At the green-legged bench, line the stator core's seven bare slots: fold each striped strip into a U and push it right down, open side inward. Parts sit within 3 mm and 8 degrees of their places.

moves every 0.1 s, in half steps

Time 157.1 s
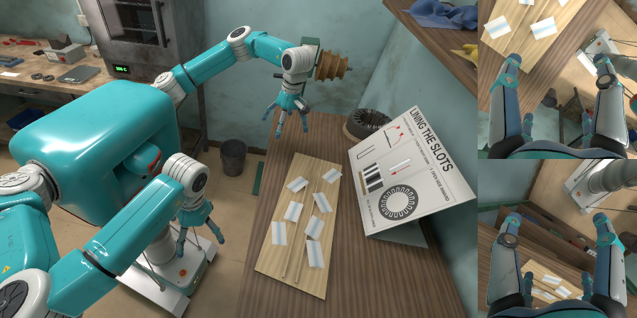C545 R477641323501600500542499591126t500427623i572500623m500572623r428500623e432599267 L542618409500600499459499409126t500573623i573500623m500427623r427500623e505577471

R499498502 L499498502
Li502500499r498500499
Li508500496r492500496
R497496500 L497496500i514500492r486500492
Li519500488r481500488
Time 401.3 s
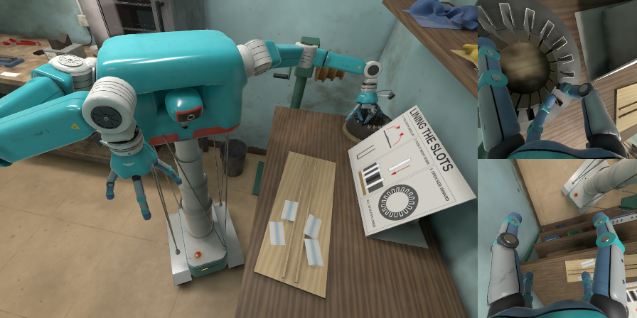C545 R451606329500600500595500531126t500427623i572500623m500572623r428500623e382575324 L647653469510592462531461413014t500514623i597500608m500486623r403500608e572598507

L499498507
L499498507
L499498507
L502496507
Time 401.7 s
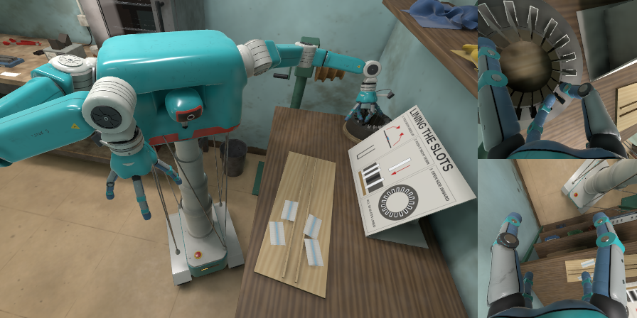C545 R451606329500600500595500531126t500427623i572500623m500572623r428500623e382575324 L647653470510592462531461413014t500514623i597500608m500486623r403500608e572598507

L506494505
L507482504
L507472504502502501500m500499500
L505470504513502506500
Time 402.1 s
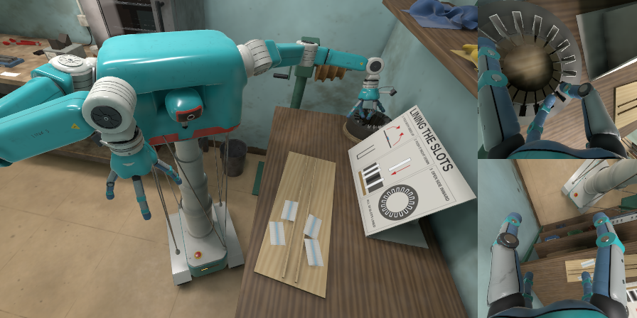C545 R451606329500600500595500531126t500427623i572500623m500572623r428500623e382575324 L649649471509593464530463412014t500514623i597500608m500486623r403500608e573596507

L501476506524502512500
L498480506528502513500
L496480505530502514500
L496480505528502516500
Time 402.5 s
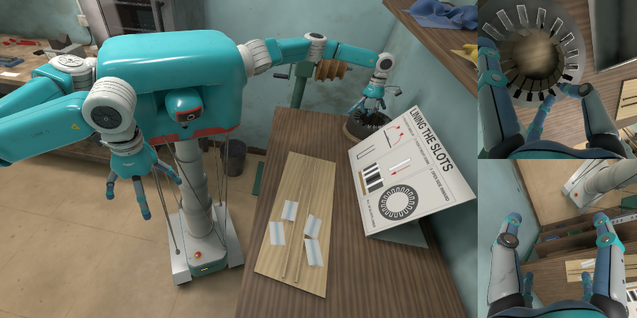C545 R451606329500600500595500531126t500427623i572500623m500572623r428500623e382575324 L648645472499599484532485406015t500514623i597500608m500486623r403500608e578588502

L499480504528502516500
L497480503528502513500
L496480505530502514500
L495480506530502514500
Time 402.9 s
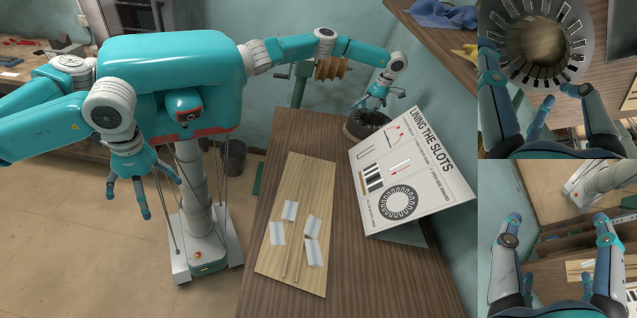C545 R451606329501600500595500531126t500427623i572500623m500572623r428500623e382575324 L647641474487599505531509405015t500514623i597500608m500486623r403500608e584581493

L499480504527502512500
L499486504516502508500
hold
L499498502
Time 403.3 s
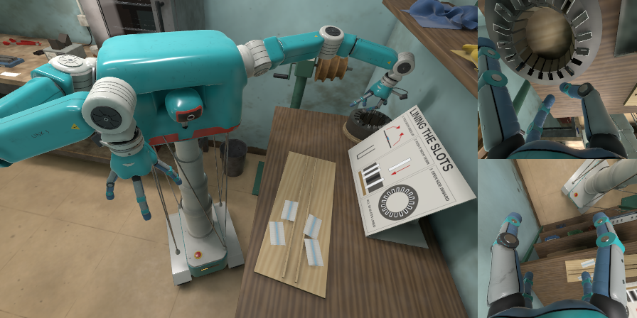C545 R451607329500600500595500531126t500427623i572500623m500572623r428500623e382575324 L647639474483597515529520406015t500514623i597500608m500486623r403500608e587578487

hold
hold
hold
Le499516504
Le498524506
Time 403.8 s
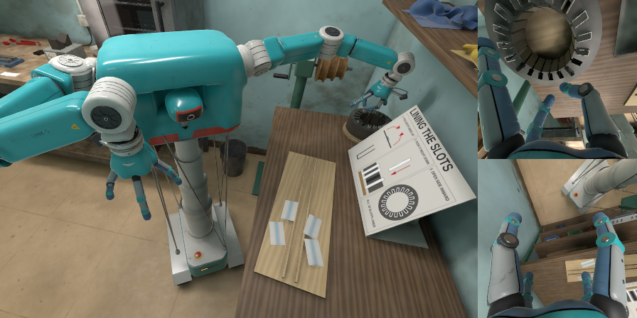C545 R451606329500600500595500531126t500427623i572500623m500572623r428500623e382575324 L647639474483597515529520406015t500514623i597500608m500486623r403500608e587580488

L500498500e499530504
Re500500500 Le499532502
hold
hold
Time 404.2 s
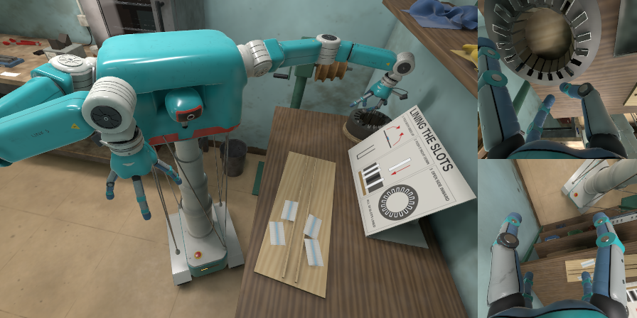C545 R451606329500600500595500531126t500427623i572500623m500572623r428500623e382575324 L647639474483597515529519406015t500514623i597500608m500486623r403500608e587585488

hold
L482494477498504499500t500507500m500494500
L463490451500508497500t500511500m500489500
L447488432498510496500
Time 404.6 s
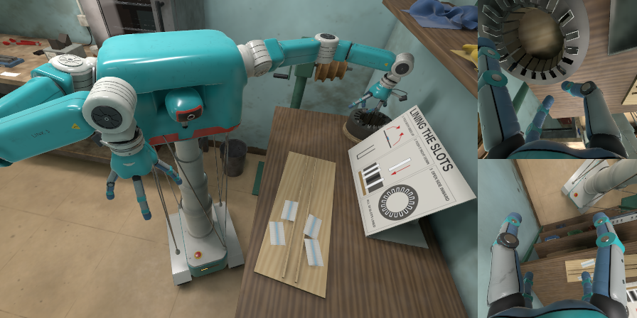C545 R451606329500600500595500531126t500427623i572500623m500572623r428500623e382575324 L643639469484598515526519405025t500520623i597500608m500481623r403500608e586585491

L439488420497510497500e489510519
L435494415496512499500
L435502415494514498500t500501500
L434508414494514498500
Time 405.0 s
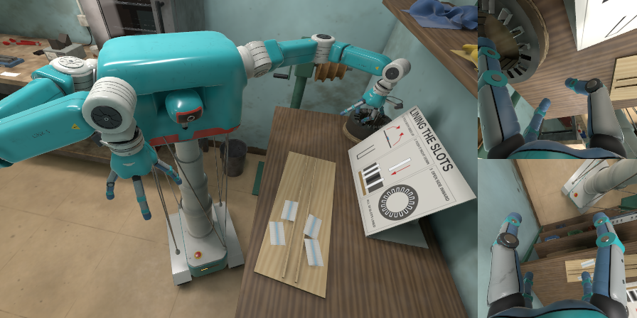C545 R451606329500600500595500531126t500427623i572500623m500572623r428500623e382576324 L632637454488598515519517403037t500525623i597500608m500475623r403500608e584587494

L434512414496512499500
L437514414496512499500
L437518416494514498500
L437520416494514498500
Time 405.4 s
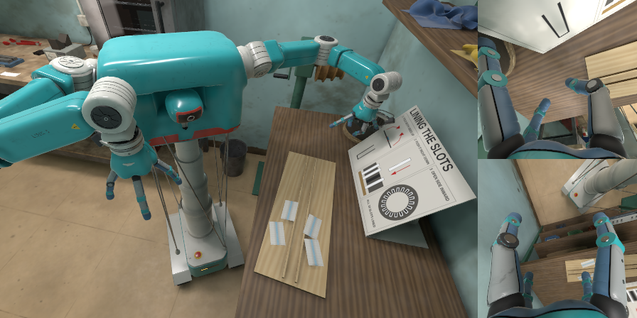C545 R451606329500600500595500531126t500427623i572500623m500572623r428500623e382576324 L616641432491599513508513401037t500525623i597500608m500475623r403500608e586587490

L437520416494512498500
Re498500499 L437520416494512498500e522494451
Re500498500 L436522418496514499500e522498445
Re500498500 L437524416496514499500e523508438
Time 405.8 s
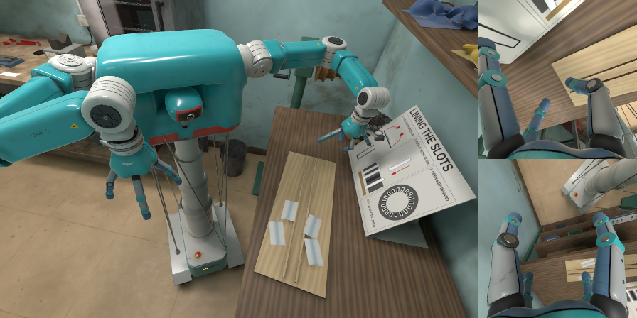C545 R451606329501600500595500531126t500427623i572500623m500572623r428500623e382575324 L605646416494599511500511401037t500525623i597500608m500475623r403500608e591585479

L438524418494512498500e519532433
L438522415493512499500e515554432
L437524416493514499500e509570430
L437524416494514498500
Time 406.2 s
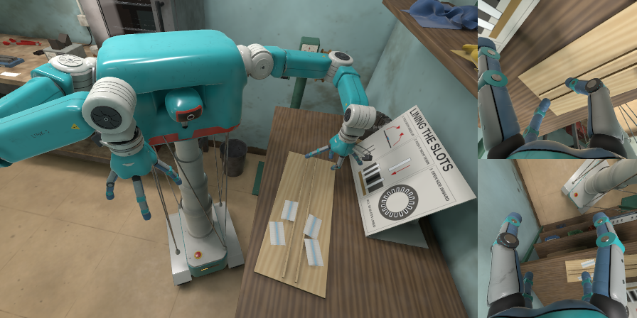C545 R451607329500600500595500531126t500427623i572500623m500572623r428500623e382575324 L590652396497600508489507401037t500525623i597500608m500475623r403500608e594595464

L437522416494514498500
L437524416494514498500
L437524416494514498500
L437526416493512499500
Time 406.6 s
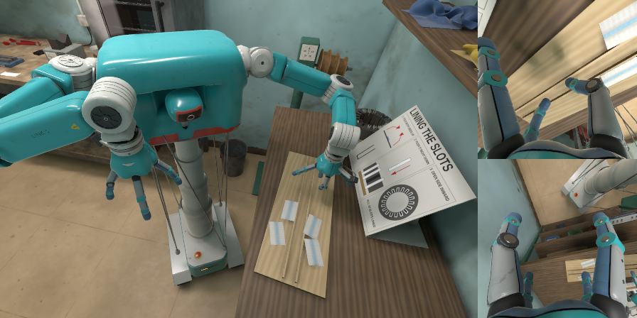C545 R451606329500600500595500531126t500427623i572500623m500572623r428500623e382575324 L578658380499600505480505402037t500525623i597500608m500475623r403500608e593609445

L440526419494512501500
L445524428496512499500
L452522436494510498500
L460520448496508499500
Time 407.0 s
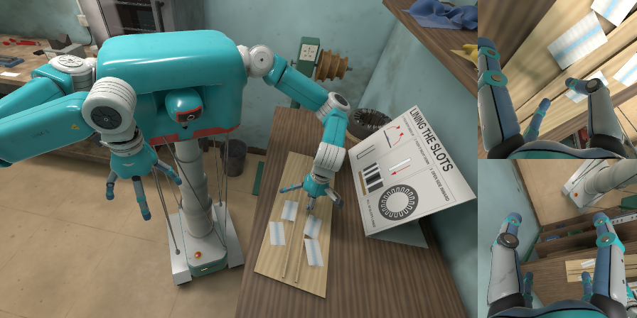C545 R451607329500600500595500531126t500427623i572500623m500572623r428500623e382575324 L564664361500600501471501404037t500525623i597500608m500475623r403500608e587617429

L469514462497506500500
L483506480498504499500
L495500493498502499500
L500498503
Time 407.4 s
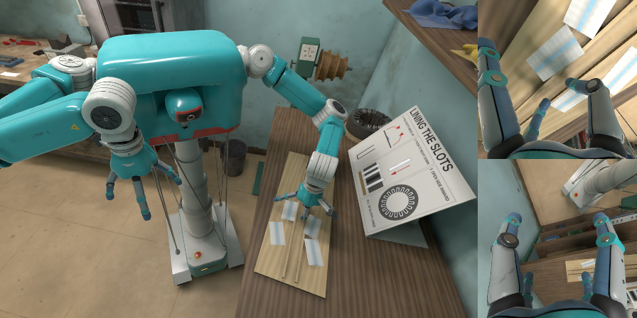C545 R451607329500600500595500531126t500427623i572500623m500572623r428500623e382575324 L560667355501600500468501405037t500525623i597500608m500475623r403500608e584619423

hold
hold
hold
L493498499500520500500t500494500m500505500
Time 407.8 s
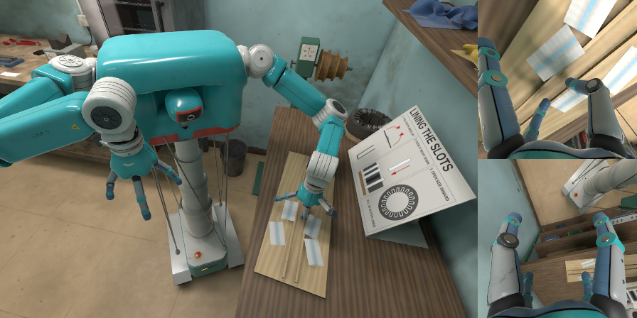C545 R451607329500600500595500531126t500427623i572500623m500572623r428500623e382575324 L560667355500600500466500406037t500525623i597500608m500475623r403500608e584619423

L487496494500542500500
L481496492500556500500t500494500m500505500
L479496491499562502500t500494500m500505500
L478496489499566502500m500505500e494496485
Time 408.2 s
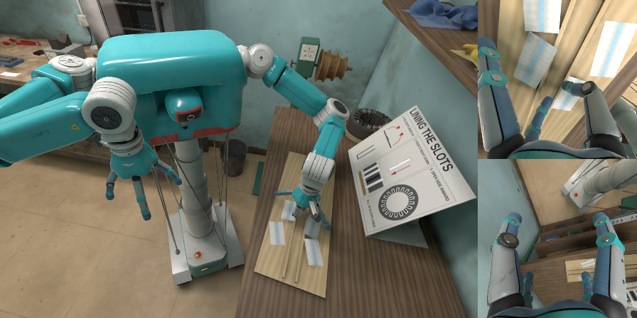C545 R451606329500600500595500531126t500427623i572500623m500572623r428500623e382575324 L556666353500600500430500428023t500517624i597500608m500481623r403500608e584617421

L479496491500566500500t500493497i498500502m500510496r501500501
L479498491500564500500t500499500i499500500m500503500r501500500
L479498491500564500500r501500500
L478496489500566500500i501500499r499500499
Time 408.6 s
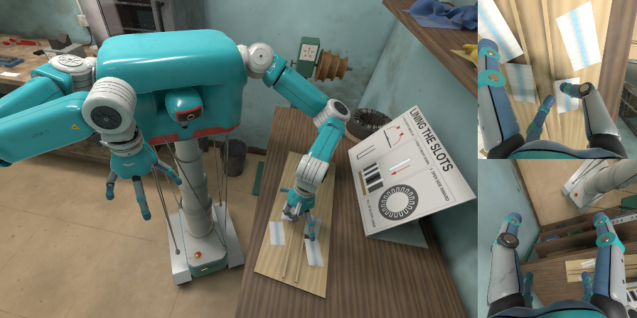C545 R451607329500600500595500531126t500427623i572500623m500572623r428500623e382575324 L552666351500600500405500469017t500515623i595500609m500485623r405500609e583615417

L478496489500566500500t500501500
L479496491500566500500
L479496491500564500500
L481496492500558500500
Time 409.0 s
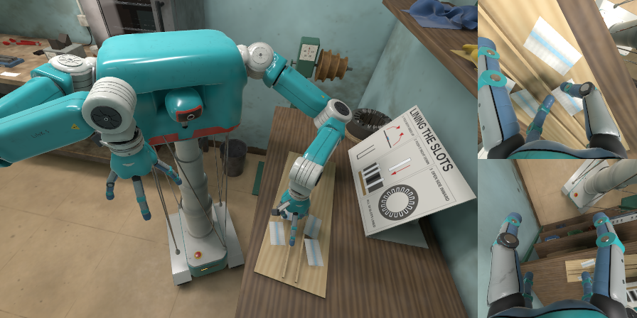C545 R451607329500600500595500531126t500427623i572500623m500572623r428500623e382575324 L547666348500600500401500517018t500515623i597500608m500484623r403500608e582613412

L482496493499548502500
L490496497499528502500
hold
hold
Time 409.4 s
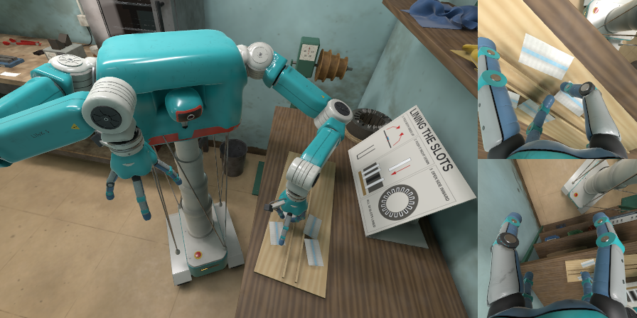C545 R451606329500600500595500531126t500427623i572500623m500572623r428500623e382575324 L545666347499600500406500534018t500515623i597500608m500484623r403500608e581612411

L500498503
hold
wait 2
L498516506498514496500e496512502
L496534507498528493500e493518505
